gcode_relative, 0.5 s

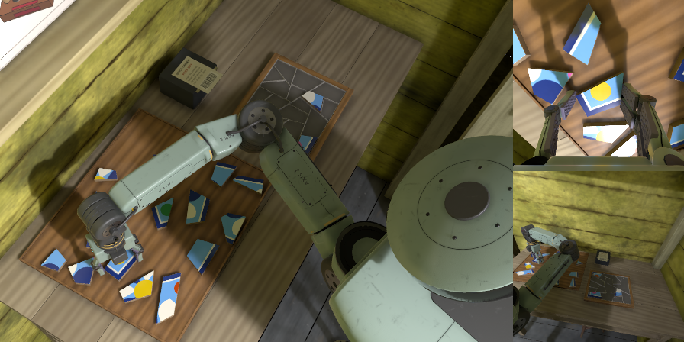R 629 315 28, 0 0 -100, -23 -97 0, 74. Base. Camera 172 477 1267, 29 -39 -87, -70 -71 9

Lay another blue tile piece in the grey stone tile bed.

G91 G1 X-0.8 Y-41.0 Z31.9 A0.0 B-0.1 C5.7 S68.2
